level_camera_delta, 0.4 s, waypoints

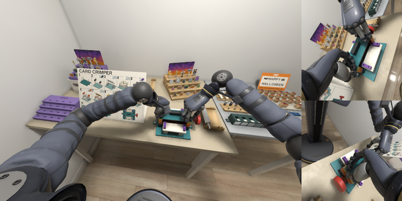R 203 408 322, 0 100 0, -94 0 -34, 27, tips 15 25 124, 24 68 125, 7 67 124, -10 40 61, -21 39 55. L 54 408 341, -1 100 0, -72 -1 -69, 26, tips 13 -26 124, 24 -68 125, 6 -67 124, -9 -40 62, -21 -40 56. Base. Camera 521, 0 67 74, 100 0 0

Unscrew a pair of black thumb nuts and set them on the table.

R500499500499601500502t500499500i500502500m500503501r500500504l500500504 L499499501499601500504t501502501i500498501m500498501r500500503l500500503 B500500500
